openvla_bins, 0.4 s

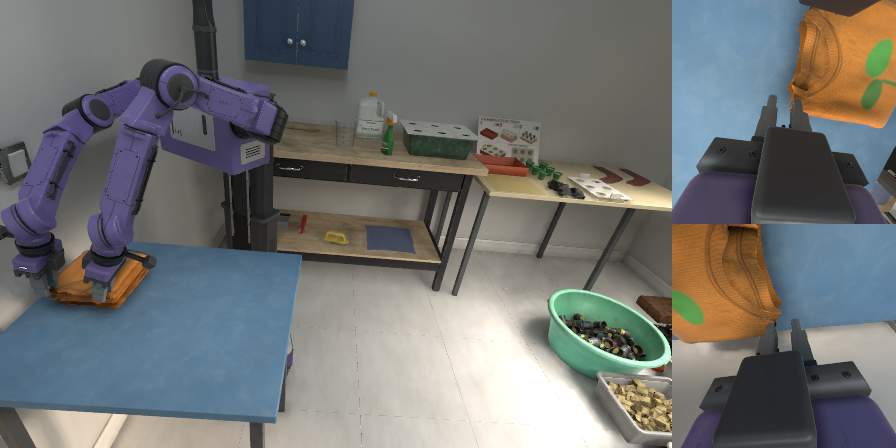R -712 154 879, -27 79 54, 0 56 -83, 22. L -576 168 882, -43 75 51, 0 -57 82, 22. Base. Camera 1507, 9 -87 -49

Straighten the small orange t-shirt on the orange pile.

129 119 120 120 127 128 60 129 119 120 121 128 128 59 128 128 128
